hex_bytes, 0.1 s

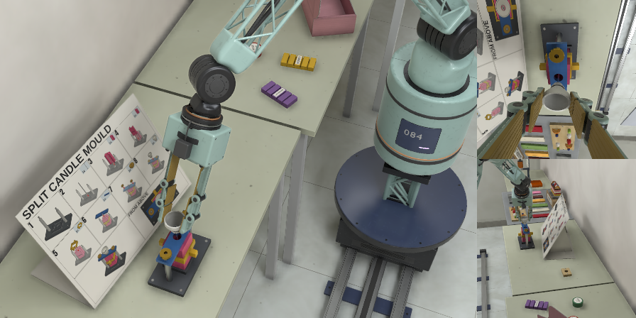R -143 1226 879, -26 87 -42, 85 0 -52, 47. Base. Camera 1419, 0 76 65, 100 0 0

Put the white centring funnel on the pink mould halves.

80C803822800800800C56800800800
